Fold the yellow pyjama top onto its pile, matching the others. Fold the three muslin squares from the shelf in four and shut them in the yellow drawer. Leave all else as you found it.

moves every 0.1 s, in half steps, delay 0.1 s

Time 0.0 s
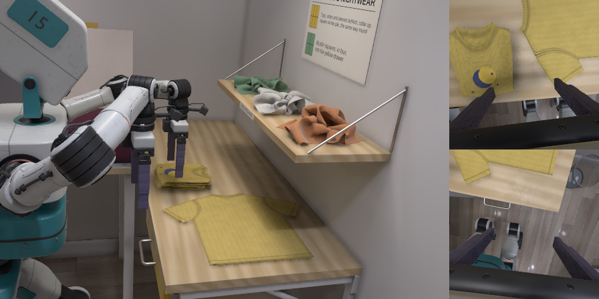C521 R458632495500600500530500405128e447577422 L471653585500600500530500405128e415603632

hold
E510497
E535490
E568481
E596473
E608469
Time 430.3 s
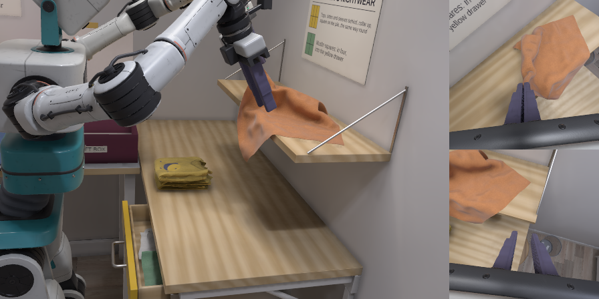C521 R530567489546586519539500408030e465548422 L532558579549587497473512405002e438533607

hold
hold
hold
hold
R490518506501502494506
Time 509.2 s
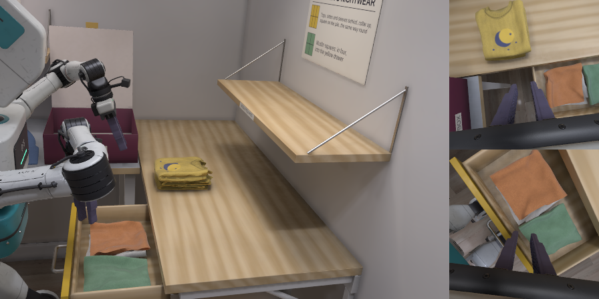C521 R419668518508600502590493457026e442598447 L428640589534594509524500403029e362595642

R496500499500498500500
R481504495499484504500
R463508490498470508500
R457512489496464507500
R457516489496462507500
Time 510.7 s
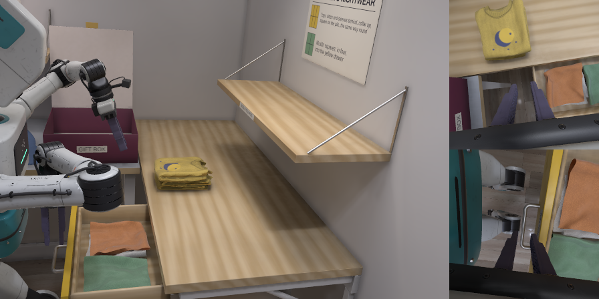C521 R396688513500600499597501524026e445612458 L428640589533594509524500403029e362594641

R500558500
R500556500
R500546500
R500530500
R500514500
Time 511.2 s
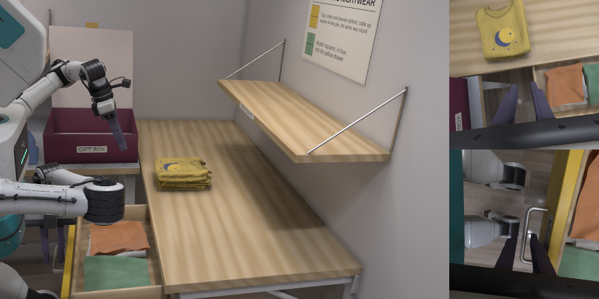C521 R395703513500600500597500524026e446621459 L428640589533594509524500403029e362594641

hold
hold
R500500500500500500494
hold
hold
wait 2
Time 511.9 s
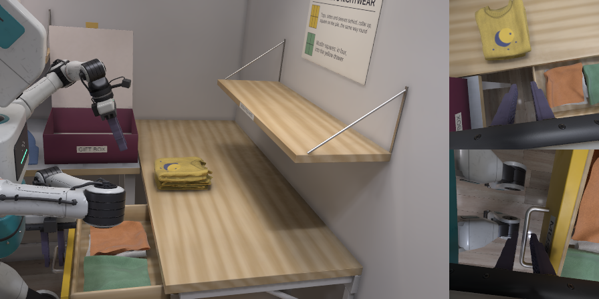C521 R395704513500600500597500524020e446621459 L428640589533594509524500403029e362594641

hold
R500500500500500500494
hold
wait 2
R508500502
R514500504501500498500
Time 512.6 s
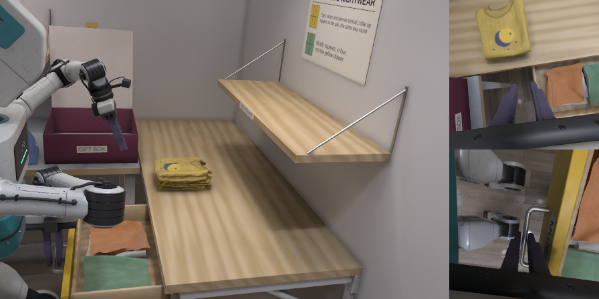C521 R395704513500600500597500524014e446621459 L428640589533594509524500403029e362594641

R519500505501500496500
R524500504
R526500505501500496500
R526500505501500496500
R527500507502500494500
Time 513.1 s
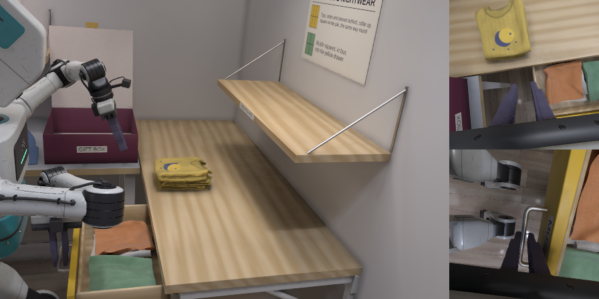C521 R401704514503600501597497525015e446620457 L428640589533594509524500403029e362594641

R531500508502502492500
R537500510502504492500
R539500510502504492500
R541500511502502492500
R541500511502502492500
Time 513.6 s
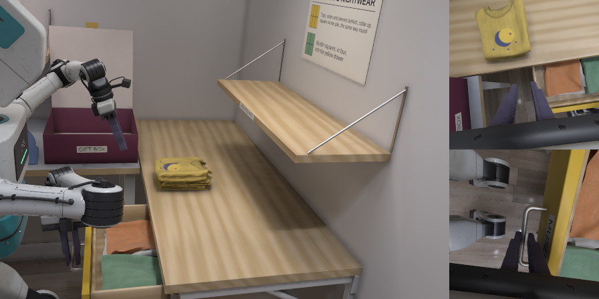C521 R410704517509600502597491523015e446619455 L428640589533594509524500403029e362594641

R543500511502504492500
R543500509502504492500
R543500509502502492500
R541500511502502492500
R541500511502504494500
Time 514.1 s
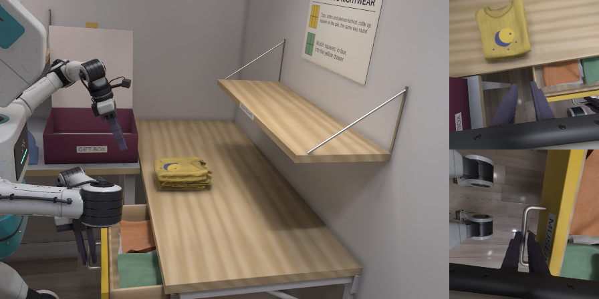C521 R422704520516599504597484520015e445617453 L428639589533594509524500403029e362594641

R541500511502504494500
R541500511504502493500e499490496
R541500511504502493500
R539500508502502494500
R539500508502504494500
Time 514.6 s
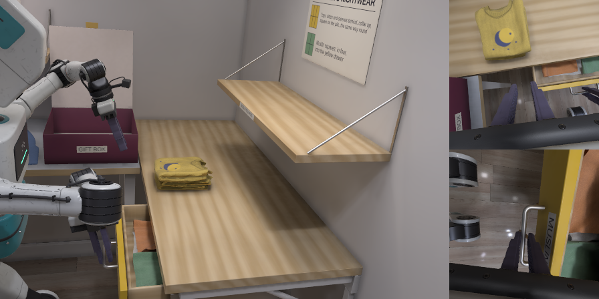C521 R431704522521598506596478517015e445616452 L428640589533594509524500403029e362595641

R539500510502504494500
R537500510502502492500
R533500509504502493500
R529498508503502495500
R525498507501502496500
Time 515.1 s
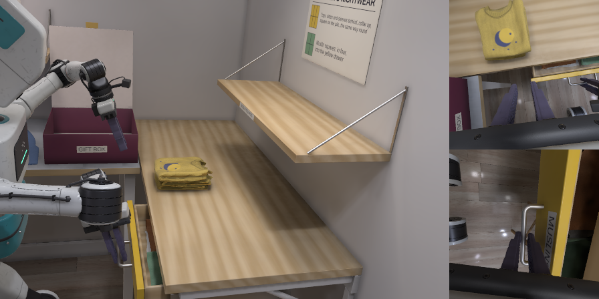C521 R441704525527596507595473514015e445616452 L428639589533594509524500403029e362595641

R523498506
R521500506501502498500
R521500506
R517500505
R515500504501502498500
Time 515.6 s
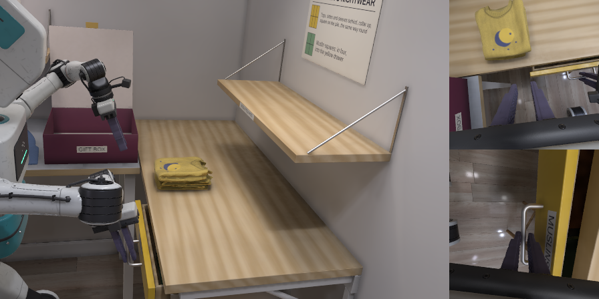C521 R448704526529596507595471513015e445616452 L428639589533594509524500403029e362595641

R514500504
R512500503502500499500
R508500502
hold
hold
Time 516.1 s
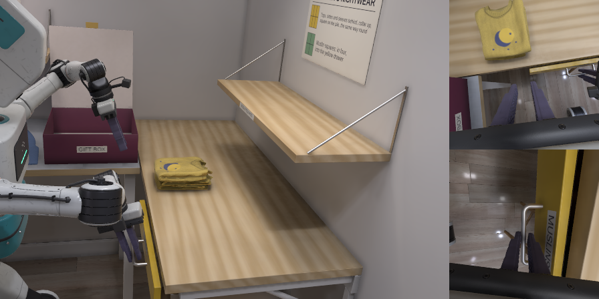C521 R451704527530595508595470512015e445616452 L428640589533594509524500403029e362595641

hold
R504500501
R508500502
R510500503
R510500503
R510500503
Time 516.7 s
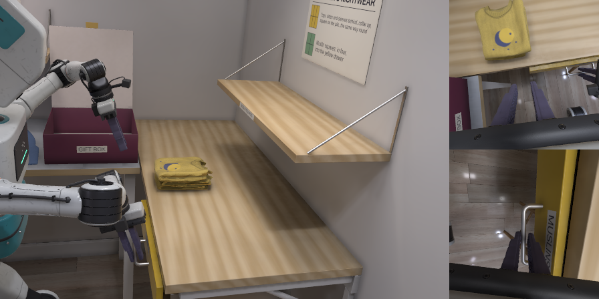C521 R452704528530595508595470512015e445616452 L428640589533594509524500403029e362595641

R510500503
R508500502
R508500502
R506500502
R506500502
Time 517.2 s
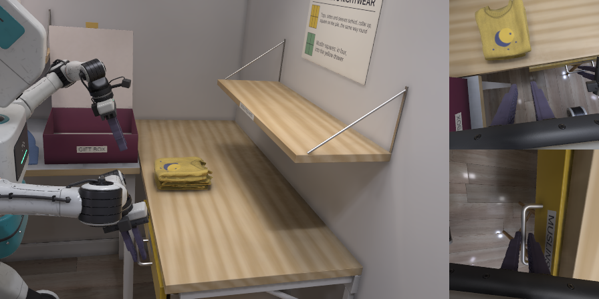C521 R455704528530595508595470512015e445616452 L428640589533594509524500403029e362595641

R506500502
R508498502
R506498502
R506500502
R506500502
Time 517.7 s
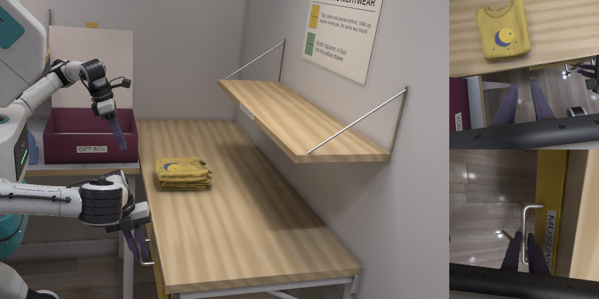C521 R456704529530595508595470512015e445616452 L428640589533594509524500403029e362595641

R506500502
R506500502
R506500502
R508500502
R510500503
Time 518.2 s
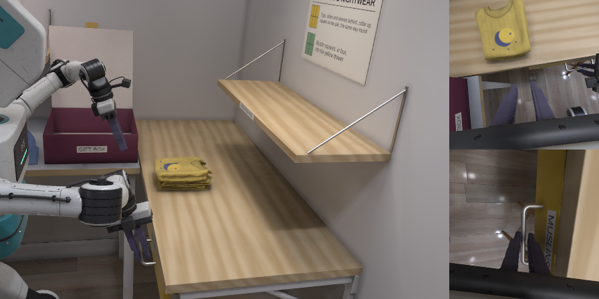C521 R457704529529595508595470512015e445616453 L428639589533594509524500403029e362595641

R512500501
R514498502
R500500500500500500500
R500500500501502498500
hold
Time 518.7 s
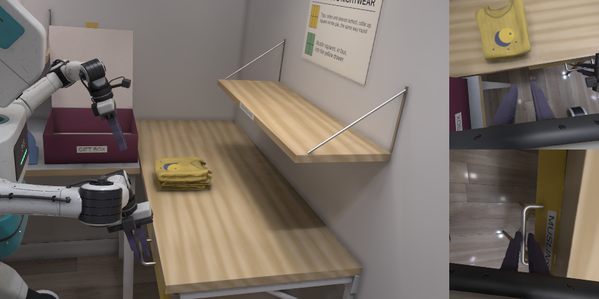C521 R457704529529595508595470512015e445617453 L428640589533594509524500403029e362595641

hold
hold
hold
R502498499501500498505
hold
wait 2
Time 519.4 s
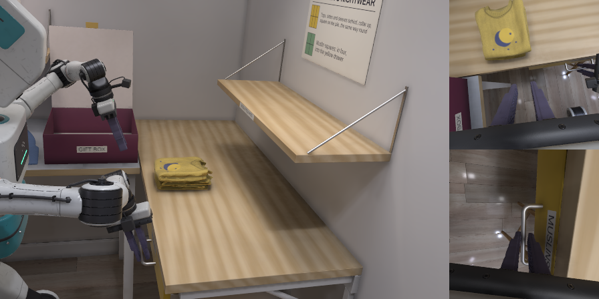C521 R457704529530595508594470512015e445616452 L428640589533594509524500403029e362595641

R498500499500500500504
R496500499
R496500499
R494494498
R492486498
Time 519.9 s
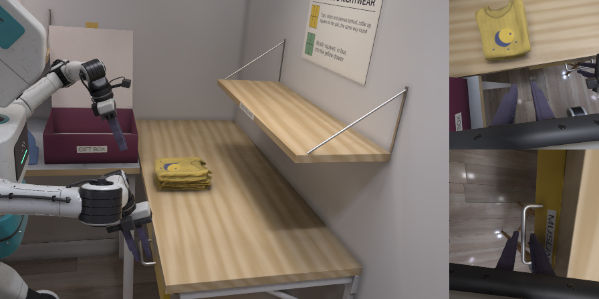C521 R456703529530595508594469512024e445616452 L428640589533594509524500403029e362595641

R492474500
R490466497 L500500500500500500505
R488460497
R486458496499502502505 L498500499500500500510
R484458492499506502500
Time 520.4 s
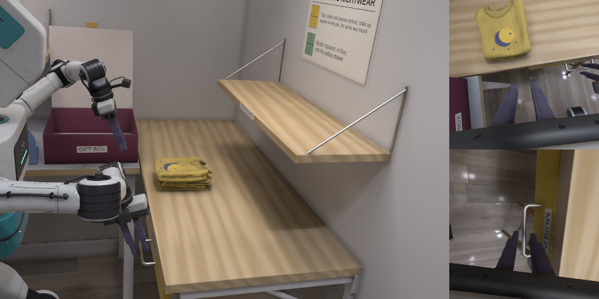C521 R454695528530595508594469512024e445611451 L428640589533594509524500403029e362595641

R480458489501508502511 L496500499499500502507
R477456486501510502500 L494500498
R476454481501512502505 L494498500500500500506
R475454477501512504500 L494498500500500500500
R475454475503512505508 L494500498500500500505
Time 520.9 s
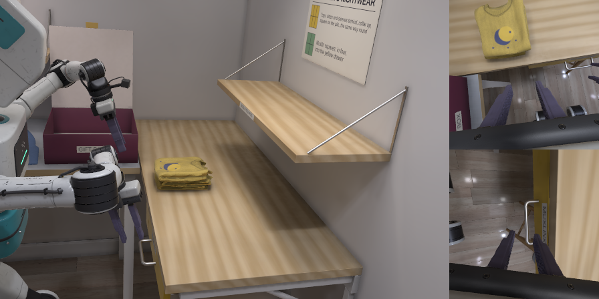C521 R448682524529596507596471503040e443604446 L427639589533594509525500403050e362595642

R476456471505518503500 L492500498
R479458470506526502508 L490498499499500502506
R480458464508530502500 L488498499
R482458458507530504508 L488500499500500500506
R483458452507530504500 L488500499500500500500
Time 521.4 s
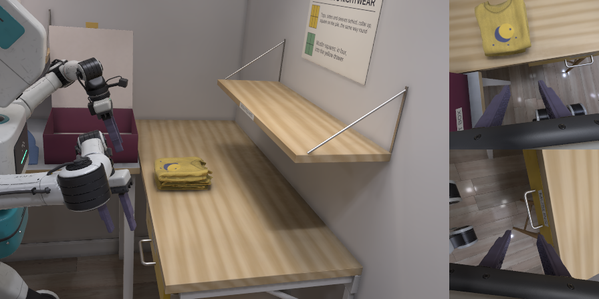C521 R442672516528596507595473483056e441600439 L424639588532594508525500403061e361595642

R484458450508530502508 L486498498499500502505
R486460449508530502500 L486498498
R488462449507530504508e470480449 L484498498500500500506
R490464452507528504500e469484451 L484500498
R489464454506528502505 L482500497499500502505
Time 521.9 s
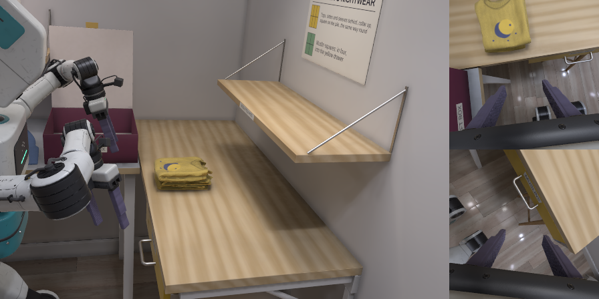C521 R438659502527596507585479452080e432595422 L420639588532594508524500403078e358595643

R491466454508530502500 L482500497
R492468459508530500505 L482498499499500502506
R494470459508530500500 L480498499
R494470461508530502505 L480498499500500500505
R494472461508530502500 L480498497
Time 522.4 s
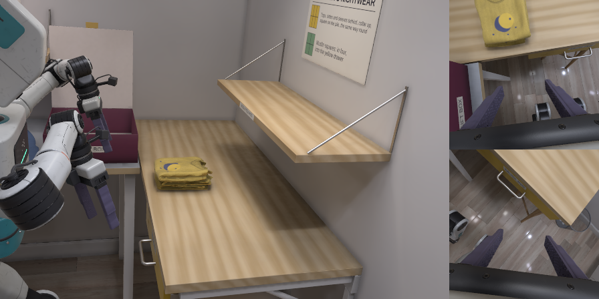C521 R436650490529596507569485429095e425595410 L415639587531595508524500403095e356595644

R495472462508530500505 L478500496499500502506
R498474460508528500500 L478500498
R499478465508526500500 L480498499
R499486479504518499500 L488498499
R500496494500506500500 L496500499
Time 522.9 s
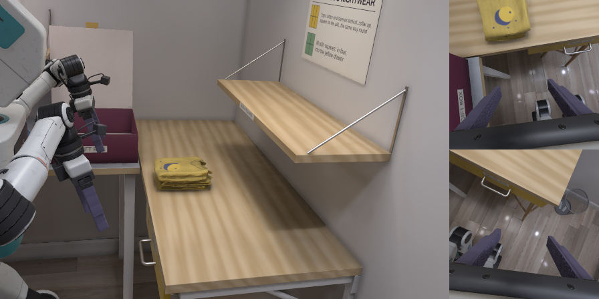C521 R435643480530595507548492413100e418596402 L409638587530595508524500403100e354595644

hold
hold
hold
hold
hold
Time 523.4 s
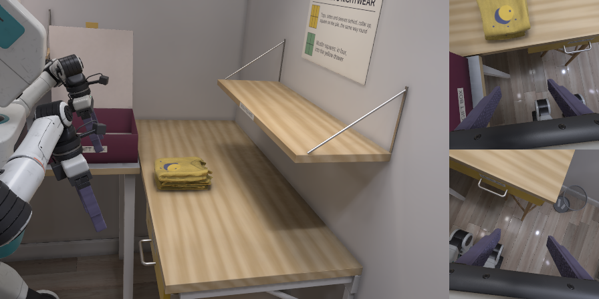C521 R435643479530595507547491412100e418596402 L409638586530595508524500403100e354595644

hold
hold
hold
hold
hold
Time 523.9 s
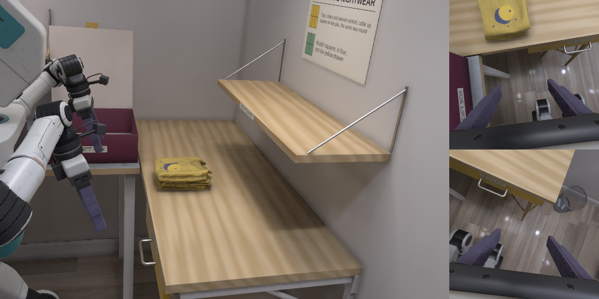C521 R435643479530595507547491412100e418596402 L409638586530595508524500403100e354595644

done
